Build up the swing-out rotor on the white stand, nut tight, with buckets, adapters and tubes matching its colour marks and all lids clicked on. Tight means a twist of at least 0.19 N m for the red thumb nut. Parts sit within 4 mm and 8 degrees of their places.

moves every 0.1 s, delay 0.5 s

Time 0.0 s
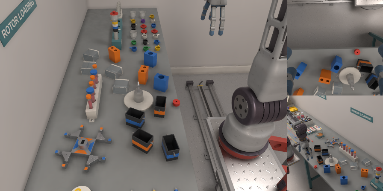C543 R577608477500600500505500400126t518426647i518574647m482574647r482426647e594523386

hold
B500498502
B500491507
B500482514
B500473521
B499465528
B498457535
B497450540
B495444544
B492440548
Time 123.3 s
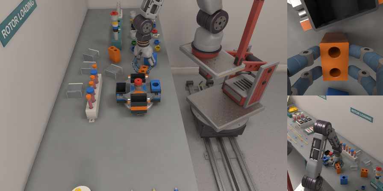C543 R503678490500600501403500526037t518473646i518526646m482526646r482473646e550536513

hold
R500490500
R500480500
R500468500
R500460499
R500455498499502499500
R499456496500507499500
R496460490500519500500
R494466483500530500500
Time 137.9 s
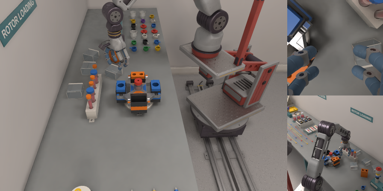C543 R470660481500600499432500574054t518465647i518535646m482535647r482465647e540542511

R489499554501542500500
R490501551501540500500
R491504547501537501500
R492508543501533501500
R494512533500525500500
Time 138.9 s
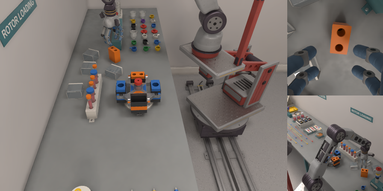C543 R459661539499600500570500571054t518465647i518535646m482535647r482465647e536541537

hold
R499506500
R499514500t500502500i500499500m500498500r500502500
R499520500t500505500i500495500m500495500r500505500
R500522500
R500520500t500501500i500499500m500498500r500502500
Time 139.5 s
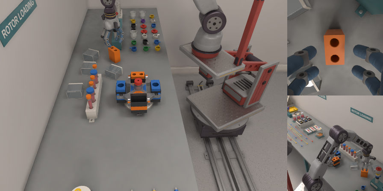C543 R458666542500600501576500565054t518465647i518535646m482535647r482465647e533543539

R500516500t500506499i500492499m500492499r500508499
R500509500t500501500i500499500m500499500r500501500
Rt500504499i500495499m500495499r500505499
Rt500498500i500502500m500502500r500498500
Rt500501500i500500501m500499500r500501500
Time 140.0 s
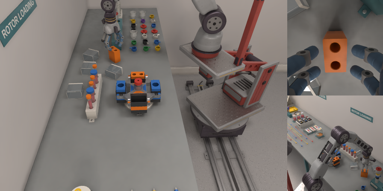C543 R458673542500600501576500565047t518469647i518532646m482531647r482468647e529546539

Rt500504501i500497501m500501501r500499501
hold
Rt500499500i500495500
Rt500505498i500491498m500491498r500509498
Rt500512496i500483495m500482495r500518495
Rt500518494i500477492m500476492r500524492
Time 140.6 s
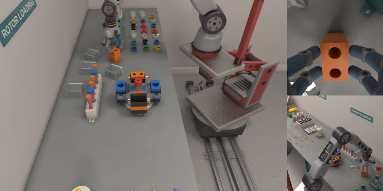C543 R458678542500600501576500565041t518471646i518529646m482528646r482472646e526548539

Rm500478492
Ri500477492
Rr500521493
hold
R500498500
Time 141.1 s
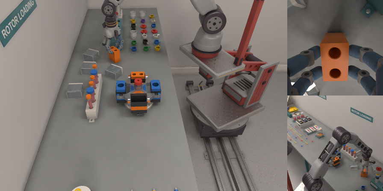C543 R458678542500600501576500565035t518474646i518526647m482526646r482474646e526548539

R500489500
R500477500
R500464500499500500500
R500455499
R501451498
R502452495500499500500
R506457483500496500500
R510463470500493500500
R514473458500490499500
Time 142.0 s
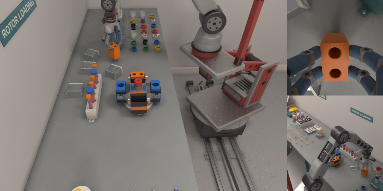C543 R458669542499600500576500565035t518475646i518526647m482526646r482474646e531544539

R518482451500489499500
R519490446500488500500
R520495444500487500500
R520499443500487499500
R520499443499487500500
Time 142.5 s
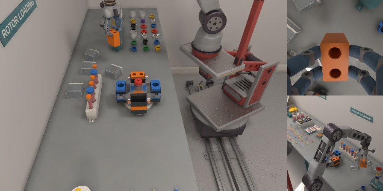C543 R461645534499600500572501569035t518475646i518526647m482526646r482474646e544535536

R520499443499487500500
R520500443499486500500
R520500442499486499500
R520500442499487499500
R520500442500487500500
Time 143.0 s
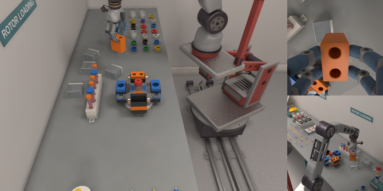C543 R471639505500600501554499584035t518475646i518526646m482526646r482474646e553532526

R519499443500487500500
R519501444499487500500
R519502446499487500500
R518504448499488500500
R516507451499489500500
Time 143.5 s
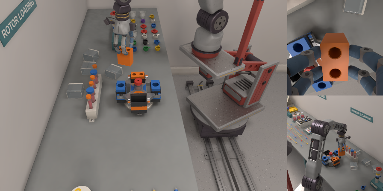C543 R482639474500600500532500595035t518475646i518526646m482526646r482474646e556533515

R515513457500491500500
R513518465500492500500
R507521479499495500500
R503520491
R501513498
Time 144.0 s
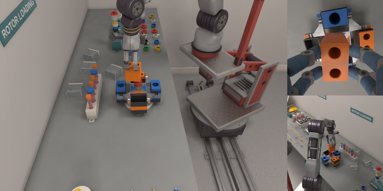C543 R492640443499600500508500600035t518475646i518526646m482526646r482474646e556536501

hold
hold
hold
R499506501500499500500
R498513501501499500500
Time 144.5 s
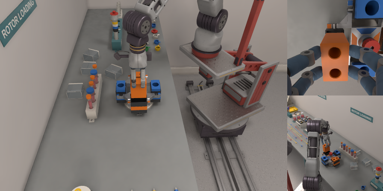C543 R498650428499600500496500600035t518475646i518526646m482526646r482474646e554542491

R498519500501499500500
R500522500
R500525500
R500524500
R500522500
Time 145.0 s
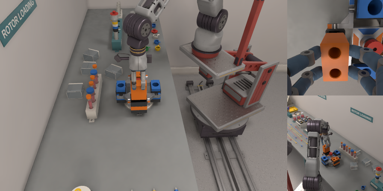C543 R498652428499600500496500600035t518475646i518526646m482526646r482474646e554543490

R500518500
R500514500
R500508500
R500504501
hold
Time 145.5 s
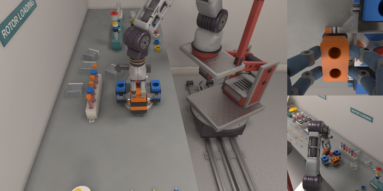C543 R497664428499600501495499600035t518475646i518526646m482526646r482474646e550547486

R500500500
hold
Rt500512496i500482494m500484495r500516495
Rt500504499i500494499m500494499r500506499
Rt500499500i500501500m500501500r500499500
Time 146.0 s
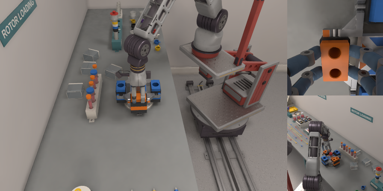C543 R497671428499600500495500600035t518475646i518526646m482526646r482474646e548550484

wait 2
Rt500499500i500501500m500501500r500499500
Rt500497500i500503500m500502500r500497500
Rt500495500i500505500m500505500r500495500
Rm500504500r500496500
Rt500498500i500502500
R500499500t500502500i500497500m500498500r500502500
R499490500t500504500i500495500m500495500r500505500
R495481501500497500500t500504500i500495500
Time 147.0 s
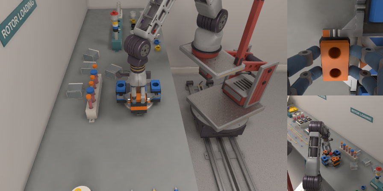C543 R497671428499600500495500600043t518471646i518530647m482529646r482471647e548550484

R481476503500486500500t500504500i500495500m500495500r500505500
R464475505500475499500t500501500i500497499m500498499
R453479507500469499500t500507499i500489498m500490498r500510498
R449483508500465500500t500502500i500499500m500499500r500501500
R446486508500463500500t500504499i500494498m500494499r500507498
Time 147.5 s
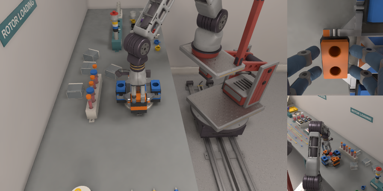C543 R497668428499600500494499600042t518471646i518529647m482529646r482471647e548549484

R445487508499462500500t500499501i500504501m500503501r500497501
R446490508499463500500m500503501
R449492508500464500500t500498501
R452497507500467500500
R458503506499471500500r500499500
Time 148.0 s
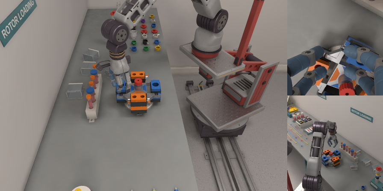C543 R475657432500600500445500584029t518476646i518522646m482522646r482478646e541552488

R473511504500481500500
R489516502500492501500
R497511500500498501500
hold
R500501500
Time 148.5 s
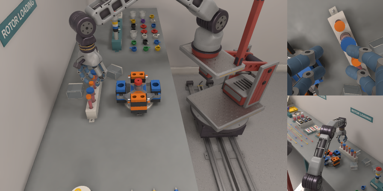C543 R447653436501600500406501533033t518475647i518525647m482525646r482476647e525566488

hold
R501501500
R501506500
R501512500500500501500t500502500i500498500m500499500r500502500
R500517500i500499500r500501500
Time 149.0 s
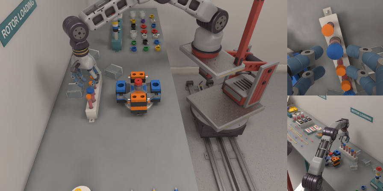C543 R442658437501600500402501522034t518475647i518525647m482525646r482475647e519574487

R500519500t500504499i500494499m500494499r500506499
R500518500t500501500i500499500m500499500r500501500
R500513500
R500507500t500505498i500494498m500494498r500506498
R500503500t500501500i500499500m500499500r500501500
Rt500502500i500497500m500497500r500503500
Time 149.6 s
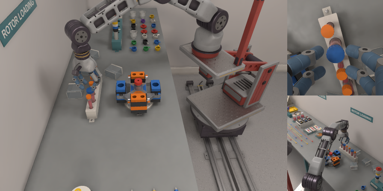C543 R443662437500600500402500522031t518476647i518524647m482524646r482476647e519574487

Rt500505499i500492498m500493498r500507498
Rt500501501i500499501m500499501r500501501
Rt500503501i500498501m500498501r500502501
Rt500503501i500498501m500499501r500502501
Rt500501500i500499500m500500501r500501500
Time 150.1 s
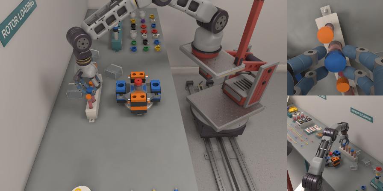C543 R443668437500600500402500522022t518481645i518519645m482519645r482481645e518576486

Rt500505498i500492498m500493498r500508498
Rt500509496i500486494m500486494r500514494
Rt500512495i500483492m500482492r500517492
Ri500485493m500486494
Ri500485494r500515494
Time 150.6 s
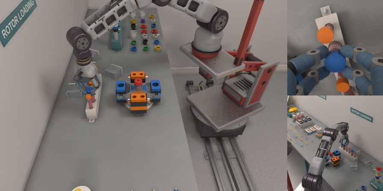C543 R443668437500600500402500522015t518484647i518515646m482516646r482484646e518576486

hold
hold
R500489500r500515494
R501476500
R503463501
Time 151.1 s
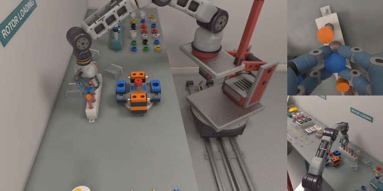C543 R443668437500600500402500522007t519488645i518511645m482511644r482488645e518576486

R507457502
R520456507
R534462512
R545467515
R550473516
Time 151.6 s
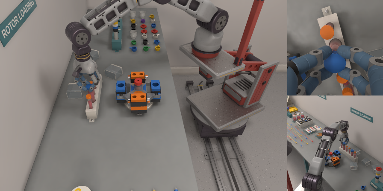C543 R443661437500600500402500522007t519488645i518511645m482511645r482488645e519574487

R550478517
R545485516
R531498511
R517510505t499510496i500484493m500488495
R506511501
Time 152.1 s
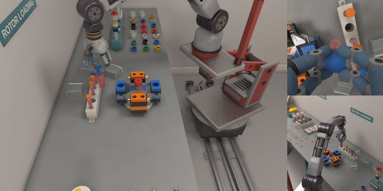C543 R459641442499600500402499522007t519488645i518511645m482511645r482488645e532555493

hold
hold
hold
R500507501499501500500
R500515501498501500500
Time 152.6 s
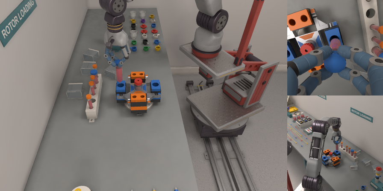C543 R476639448500600500402499522006t519489645i518511645m482511645r482489645e547541501

R500521501
R500525501499500500500
R500527500
R500526500
R500525500
R500522500
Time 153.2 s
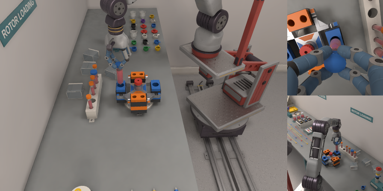C543 R476642448500600499403500522006t519489645i518511645m482511645r482489645e547541501

R500515500
R500510500
hold
R500501500
hold
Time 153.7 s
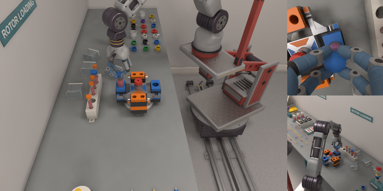C543 R476656448500600498403500522006t519489645i518511645m482511645r482489645e543545498

hold
Rt500507497i500488495m500491497r500512495
Rt500502499i500496498m500497499r500504498
Rt500499500i500501500m500500499r500499500
Rm500501500
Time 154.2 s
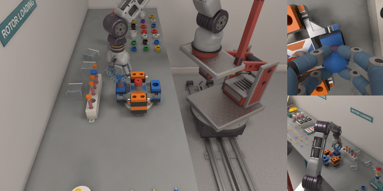C543 R476661448500600498403500522006t519489645i518511645m482511645r482489645e541547497

Rt500499500
Ri500501500m500501500r500499500
Rt500497500i500503500m500503500r500497500
Rt499494500i500507500m500507500r500493500
Rt499492501i500508501m500509502r500492501
Rt500495501i500508501m500508502r500495501
R500498500t500497501i500504501m500504501r500497501
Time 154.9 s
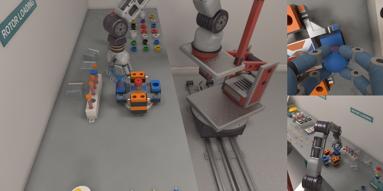C543 R476661448500600498403500522010t519487645i518513646m482513645r482487645e541546497

R499489500t500496500i500504500m500504500r500496500
R495479497m500502500r500496500
R480476488
R464479479501500501500
R453487473
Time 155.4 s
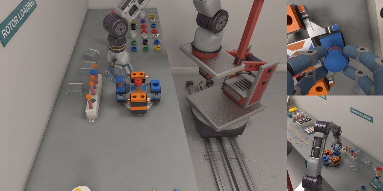C543 R476661448500600498403500522026t518479646i518521646m482522646r482479646e541546497

R450494471501499501500
R451504472
R457509475
R472516484500500501500
R487519492
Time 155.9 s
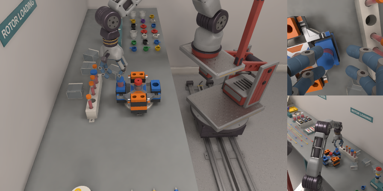C543 R468651443499600498403500522034t518475646i518525646m482525647r482475646e539549495

R495512497
hold
hold
hold
R500506500501500500500
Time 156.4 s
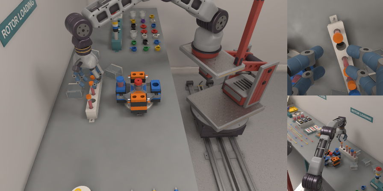C543 R445654431499600500402499522034t518475646i518525646m482525647r482475646e522572485

R500512500t500501500i500499500m500498500r500501500
R500518500t500504500i500495500m500495500r500505500
R500519500m500496500
R500518500i500495499m500495499r500505499
R500513500t500514495i500480492m500479492r500520492
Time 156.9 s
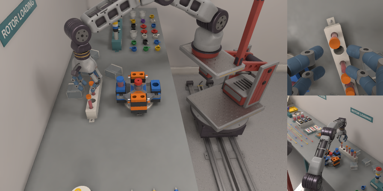C543 R444657430498600500402498522034t518475646i518525646m482525647r482475646e521574484

R500507500t500500501i500499500m500499500r500501500
Rt500498501i500504502m500506502r500495502
R500502500t500497502i500506503
Rt500500501i500501501m500501501r500498501
Rt500515495i500479492m500478492r500521492
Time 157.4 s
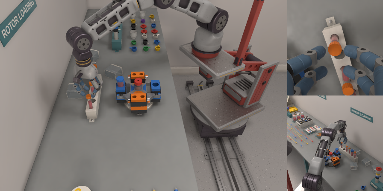C543 R444665430498600501402498522025t518479646i518521646m482520646r482480646e520577483

Rt500502500i500498500m500499501r500500501
Rt500501500i500500501m500502501r500498501
Rt500514494i500482492m500490495r500510495
Rt500524488i500467482m500471483r500528484
Rt500519491i500473486m500479488r500521489
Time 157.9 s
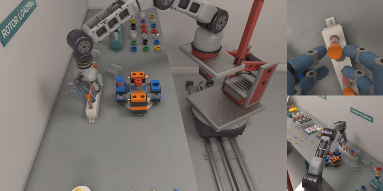C543 R444667430498600500402498522024t518480647i518520647m482519646r482481646e520578483

Rt500514494i500479491m500490495r500510496
Rt500511496i500483493m500494498r500506498
Rt500509497i500486495m500496499r500504499
Rt500508497i500488495m500498499r500502499
R500494500t500506498i500492497m500501500r500499500
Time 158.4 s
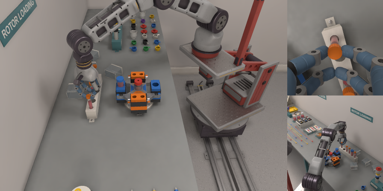C543 R444667430498600500402498522014t518485646i518515646m482505642r482494642e520578483

R500483500t500504498i500494498m500503501r500497501
R501470500500499500500t500503499i500495499m500504502r500496502
R504459500500498500500
R515456501501495500500t500507498i500491497m500498500r500502500
R530460502501491499500m500497499r500503499
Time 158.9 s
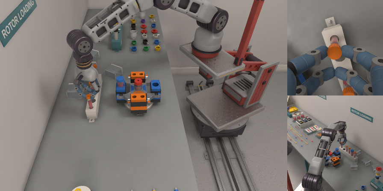C543 R444667430498600501402498522015t518484646i518516646m482506643r482493643e520578483

R544468502500487499500
R552474503500484499500t500505499i500493498m500501500r500499500
R555477503500483499500t500503499i500494498m500503501r500497501
R556480503500482499500i500496498m500504501r500496501
R554484503501483499500t500502499i500496499m500504501r500496501
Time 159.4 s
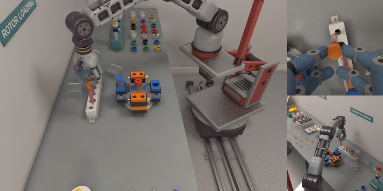C543 R449649430498600501401498516016t518484646i518516646m482508644r482491644e524570485

R551490503501484499500i500497499m500503501r500497501
R539500502500487499500i500496499r500499501
R523510502500493499500t500505499i500493498m500497500r500503500
R509514501500497499500t500506498i500491497m500496499r500505499
R503508500r500504499
